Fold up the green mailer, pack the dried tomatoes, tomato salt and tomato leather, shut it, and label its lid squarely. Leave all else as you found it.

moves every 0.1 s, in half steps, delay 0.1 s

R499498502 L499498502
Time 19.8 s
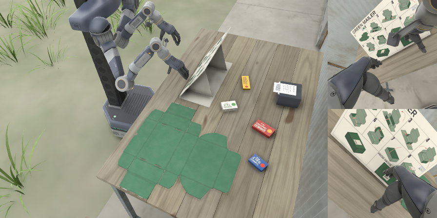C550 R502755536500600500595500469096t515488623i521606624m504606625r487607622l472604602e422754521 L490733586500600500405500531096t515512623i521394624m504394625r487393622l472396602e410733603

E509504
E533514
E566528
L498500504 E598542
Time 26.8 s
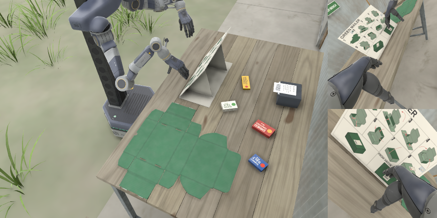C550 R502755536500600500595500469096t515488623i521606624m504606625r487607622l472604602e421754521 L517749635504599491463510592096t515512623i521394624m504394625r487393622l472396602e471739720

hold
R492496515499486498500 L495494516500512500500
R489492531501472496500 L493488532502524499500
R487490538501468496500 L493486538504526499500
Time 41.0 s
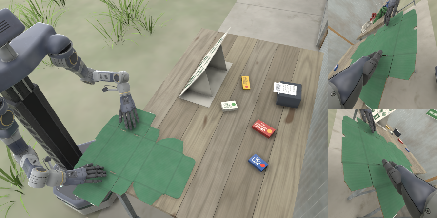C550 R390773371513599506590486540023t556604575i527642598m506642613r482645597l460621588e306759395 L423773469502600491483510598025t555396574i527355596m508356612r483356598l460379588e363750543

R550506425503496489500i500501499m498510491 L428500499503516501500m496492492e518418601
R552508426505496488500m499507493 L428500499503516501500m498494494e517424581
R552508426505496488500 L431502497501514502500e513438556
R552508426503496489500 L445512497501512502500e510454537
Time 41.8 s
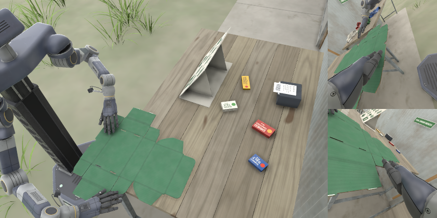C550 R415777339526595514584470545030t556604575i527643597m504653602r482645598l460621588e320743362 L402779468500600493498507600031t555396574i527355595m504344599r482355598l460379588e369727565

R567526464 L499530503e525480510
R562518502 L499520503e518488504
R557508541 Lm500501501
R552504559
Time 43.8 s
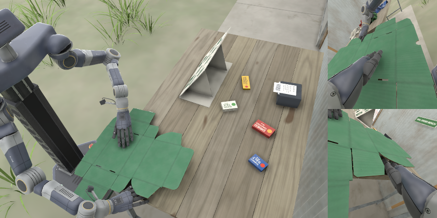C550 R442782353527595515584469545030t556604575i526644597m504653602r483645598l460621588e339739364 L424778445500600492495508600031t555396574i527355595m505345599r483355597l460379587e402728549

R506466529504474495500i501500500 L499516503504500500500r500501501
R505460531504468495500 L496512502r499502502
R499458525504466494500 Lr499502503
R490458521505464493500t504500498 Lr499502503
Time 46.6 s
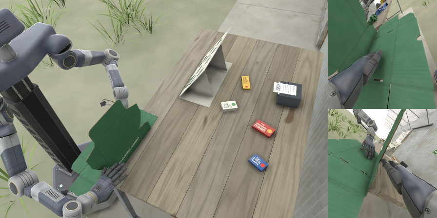C550 R421764361525591534554458573031t558603575i527644597m504654602r482645598l461621588e331738360 L424780444501599489496511599031t555396574i527355595m505346600r481356598l460377585e401729549

R434504424501528497500t498501500e439518500 Lm493513513r502501501
R429504426501526497500t496502500e438516502
R425504453502516499500 L504496507
R421502500505500502500 L504468507m494514513
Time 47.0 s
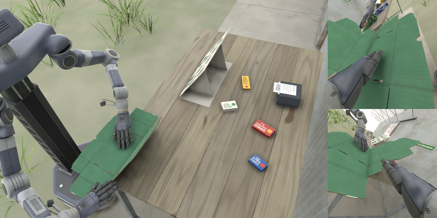C550 R407766345533590530566456560031t557603575i527644597m504654602r483645598l461621588e318743361 L423779444501599489496511599031t555396574i527355595m504346601r483357599l460377585e402728549

R420500532505490502500 L506448499510506502500m496512511r500499499
R417500540505488502500 L511438483509518500500m498509507r499498498
R415500541508488503500t501500500 L512438467506528499500m504493494
R417500540508488503500e464520534 L514444457506532499500m506488489
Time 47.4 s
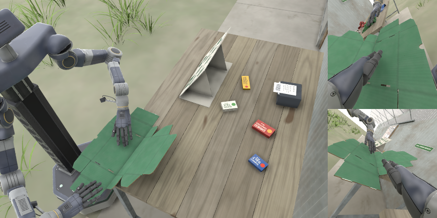C550 R387766352530588536563453562030t556604575i527644597m504654602r483645598l461621588e309749369 L426766440500600495508505600024t555396574i527355595m499359614r483355598l460377585e413721544

R417500540508488503500e457514531 L517450453506534499500m505488489
R417500540508486503500e449506524 L517452453504534500500m503494494
R417504540509486504500t498501500e443500520 L516452452504534498500
R415508541512486505500e439496517 L515454450504534498500
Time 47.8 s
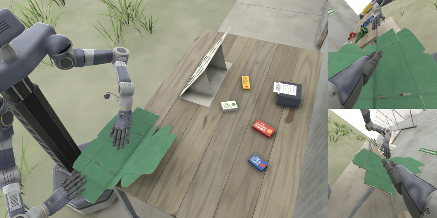C550 R371766359526587542558451565031t558603574i527644597m504654602r483645598l461621587e298751376 L430757431500600498531502595030t555396574i527355595m504347603r482355597l460377585e425712529

R414516539517486507500e440492515 L510464459502526499500
R416526538521484510500t501500500e443488511 L504482482500512500500
R417532540522484511500e440478501
R419536539524484512500e436468494 L500500504500500500500
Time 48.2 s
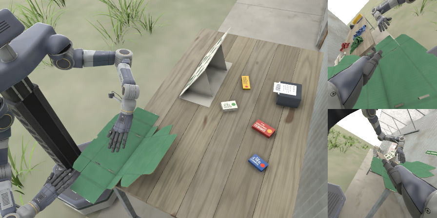C550 R353770368516582555554446564030t557603574i527644597m504654602r483645598l461621587e285749380 L432751424500600500546500589030t555396574i527355595m505347603r482355597l460377585e429709521

R435552531521488510500t499500500e449464483 L499500503
R462574522513492507500t498501500e468466473
R480588514e488472463
R492592511t499500500e503476458
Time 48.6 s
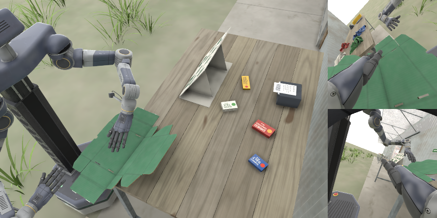C550 R341784375507575566553441561030t557603574i527644597m504654602r483645598l461621587e277742375 L432751424500600500546500589030t555396574i527355595m505347603r482355597l460377585e429709520

R496570506e511484465
R499532503t499500500e509494482
Rt500501500
hold
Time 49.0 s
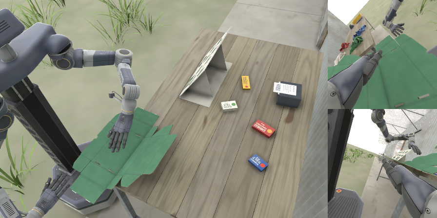C550 R340796376506575566553441561030t556604574i527644597m504654602r483645598l461622587e278740370 L432751424500600500546500589030t555396574i527355595m505347603r482355597l460377585e429709520

R498498501
hold
Rt499500500
R501498502t499500500 L499500503
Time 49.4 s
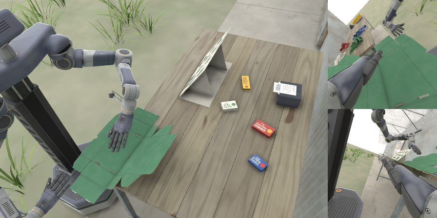C550 R340796376506575566553441562030t556604574i527644597m504654602r483645598l461622587e278740370 L432751424500600500546500589030t555396574i527355595m505347603r482355597l460377585e429709520

Rt501500500 L500500504
Rt501500500l500500499
hold
Rt499500500
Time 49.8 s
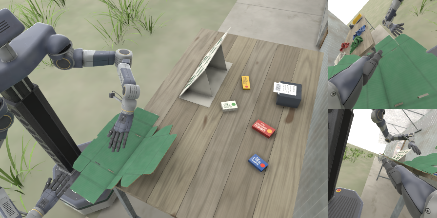C550 R341796376506575566553441562030t556604574i527644597m504654602r483645598l461621588e278740370 L432751425500600500546500589030t555396574i527355595m505347603r482355597l460377585e429709521

Rl500501499 Li500502502
Rl500501499 Lt510508505i499507508m500502502r500500501
Lt523532520i498513513m499510509r501506506l501501502
Rl499501498 Lt515562538i496527522m499524517r503514514l503505506
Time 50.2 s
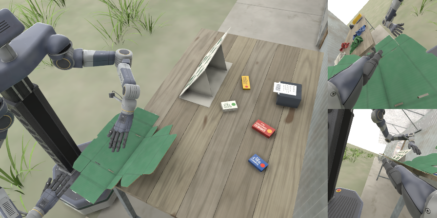C550 R341796376506575566553441562030t555604574i527644597m504654602r483645598l461621588e278740370 L432751425500600500545500589031t561400577i526359600m505348604r482355598l460377585e429709521

Lt481585545i496527519m499536518r504528520l507511512
Lt442586531i497519512m500533513l509512512
Rl500500499 Li498514507m500521506r502521509l508513511
Rl499503496 Lt470528499m500510501r501513504l505508506
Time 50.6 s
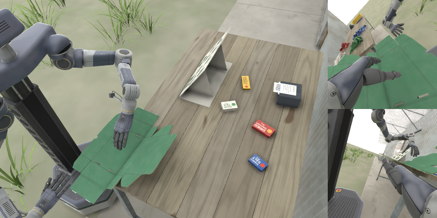C550 R341796376506575566553441562030t555604574i527644597m504654602r483645598l461619590e278740370 L432751425500600500546500589096t528502626i521389622m504390625r487385619l470391599e429709521

Lt488511497m500504500
Rl499504495 Lt494504498l501501501
hold
Lt498501500
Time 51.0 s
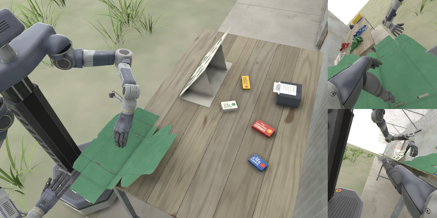C550 R341796376506575566553441562030t555604574i527644597m504654602r483645598l460620589e278740370 L432751425500600500545500589096t516511623i521394624m504394625r487393621l472395602e429709521

hold
hold
hold
hold
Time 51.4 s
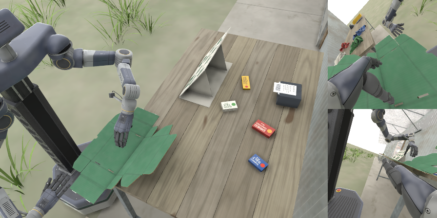C550 R341796376506575566553441562030t555604574i527644597m504654602r483645598l460621588e278740370 L432751425500600500545500589096t515512623i521394624m504394625r487393621l472395602e429709521

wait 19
Rl500502497
hold
hold
R517498538500502500500e487494502 L490526498502504499500t500490501i500509501m500507500r500506500l500504502
R535500577500504500500e478486500 L483554497502506499500m500513500r500513500l500509505
R539500590500504500500e479484497 L480564497502508499500t500492501i500507501
R539498590500504500500e485486497 L483560497501508497500t500495500i500504500r500505500
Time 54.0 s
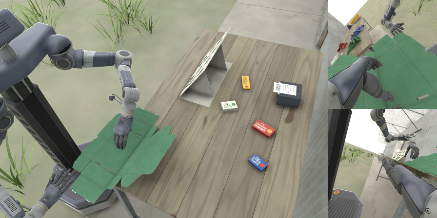C550 R346796386507575566554442561030t555604574i527644597m504654602r483645598l461621588e275738370 L430759424500600501548499588085t515503624i521403625m504403625r487403621l472401605e428713519

R539498590500504500500e494484488 L487548497t500491501i500505500m500501500r500501500
R538498588499506498500e500486487 L493534499500502500500t500498500i500502500
R538498588e508492485 L498524501
R543496588502504499500e516506492 L499518503
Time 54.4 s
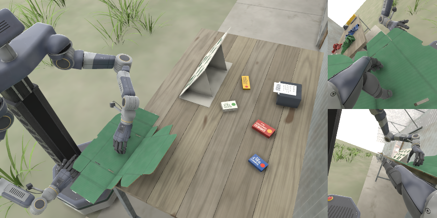C550 R356796408509575565556442559030t555604574i527644597m504654602r483645598l461621588e275735367 L428769423501600502551498586077t515499624i521406625m504406625r487405621l472404607e427717518

R547492584e523518502 L499516503
R547484575e524520503 L499520503m500500501
R530464545 L499520503
R511442512497502499500
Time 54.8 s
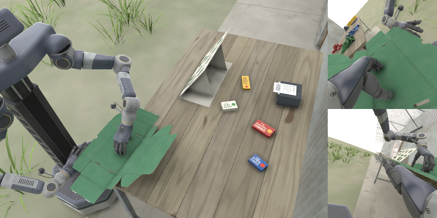C550 R364793423510575566556441558030t555604574i527644597m505653602r483645598l461621588e279738367 L427770423500600499551500586078t515500624i521407625m504407624r487405621l472404607e426718518

R513432491492504497500
R522432482486504494500 Lm500499502
R534438474478504491500 Lm500498502
R544446467470506490500r500500499e515462454
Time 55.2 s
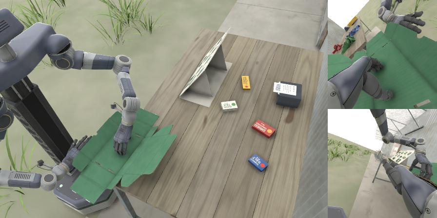C550 R369778419514581557557446562030t555604574i527644597m505653602r482645598l461620588e277732362 L428769423500600499551501586078t516500624i520407625m503407625r487405621l472404607e426718518

R552456462467508492500l499503496e528460450 Lt499500501i501499500
R559470457467508492500e538464451 Lm501498502
R560486454470506493500l496505493e545470457 Lt498500500m502498502
R556500456473504496500l495505493e548476462 Lm502497502
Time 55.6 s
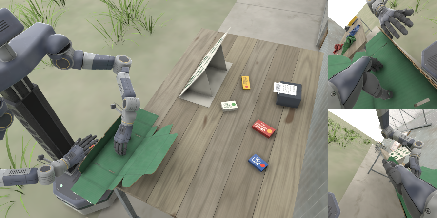C550 R379772411519590538556458571030t555604574i527644597m504654602r482644597l464620589e286724351 L428770423501600499550500586078t516500625i521406626m503407625r487405621l472404607e426718518

R544512464478504500500l495504493e545480470 Lt499499500i500502500m501500501
R529516474484504504500l494503494e536484477 Lt499492501i500506501m501502501
R515512486l494502495e519490488 Lt500490501i500506501
R501504493499502503500l494501495e499498498 Lt500492500i500505500
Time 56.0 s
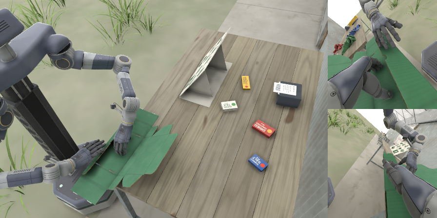C550 R387774405520595525557468576030t555604574i527644597m504654602r482644597l463624585e293720346 L428770423501600499550500586077t516499625i521407626m503407625r487405621l472404607e426718518

R470488490509502500500l493501495e459502516
R440470488516502496500l493500496 Lt500492500
R426466482514498497500l496500497 Lt499494500i500502500
R422472475508494498500l501499502 Lt499496500i500501500m501501500
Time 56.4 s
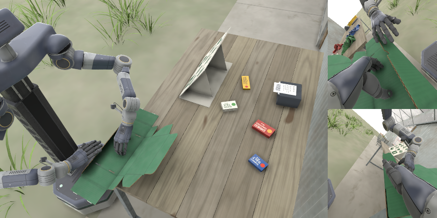C550 R379769403522592532556461573030t555604574i527644597m504654602r483645597l456625580e279720352 L428770423501600499551500586074t516497625i521409625m503407625r487405621l472404607e426718518

R420476467504494498500l504499504 Lt499498500
R418476463501492497500l504499505e428462535 Lt499499500i500500501
R418476463501490497500l502499503e439436517 Lt499500500m501500501
R426478466501492497500l501498503e454420506 Lt499501500i500499500
